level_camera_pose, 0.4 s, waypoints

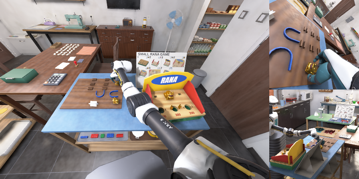R -142 528 595, 6 98 16, -93 0 36, 31, tips 15 15 125, 15 78 126, 6 43 74, -10 40 66, -21 39 60. Base. Head -17 41. Camera 1375, 2 72 69, 100 -3 0
R464632399506598516407500536031t500500500i500500500m500500500r500500500l500500500 B500500500 E500500

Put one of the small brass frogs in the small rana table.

R464632399506598516407500536022t500506500i500493500
